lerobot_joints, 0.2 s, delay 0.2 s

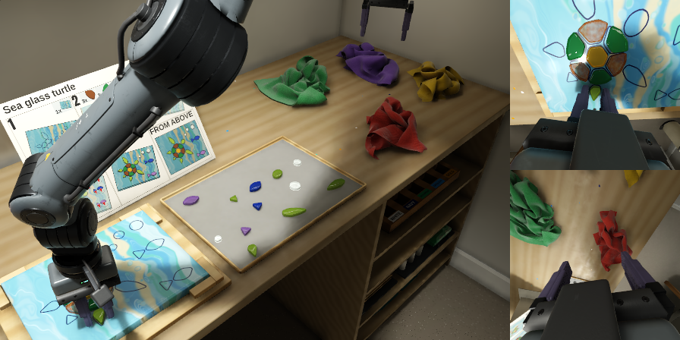R joints -50 -1 4 142 49 -92 17, 130 -320 255, 0 0 -100, -94 -34 0, 94. L joints -22 55 -9 62 -46 -14 26, 176 616 44, 0 0 -100, -43 -90 0, 25. Torso joints 761. Base. Camera -329 829 708, 49 -63 -61, -79 -61 -1
{"right_j1.pos": -50.3, "right_j2.pos": -1.4, "right_j3.pos": 3.7, "right_j4.pos": 141.9, "right_j5.pos": 49.3, "right_j6.pos": -92.4, "right_j7.pos": 17.2, "right_grip.pos": 100, "left_j1.pos": -22.1, "left_j2.pos": 54.9, "left_j3.pos": -8.6, "left_j4.pos": 62.4, "left_j5.pos": -45.7, "left_j6.pos": -14.4, "left_j7.pos": 26.4, "left_grip.pos": 26, "t1.pos": 760.9, "forward.pos": 0.0, "left.pos": 0.0, "turn_left.pos": 0.0}

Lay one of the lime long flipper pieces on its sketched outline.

{"right_j1.pos": -50.3, "right_j2.pos": -1.5, "right_j3.pos": 3.8, "right_j4.pos": 141.9, "right_j5.pos": 49.4, "right_j6.pos": -92.5, "right_j7.pos": 17.1, "right_grip.pos": 100, "left_j1.pos": -29.6, "left_j2.pos": 56.6, "left_j3.pos": -3.4, "left_j4.pos": 71.7, "left_j5.pos": -46.6, "left_j6.pos": -16.7, "left_j7.pos": 34.8, "left_grip.pos": 26, "t1.pos": 760.9, "forward.pos": 0.1, "left.pos": -0.1, "turn_left.pos": 0.0}
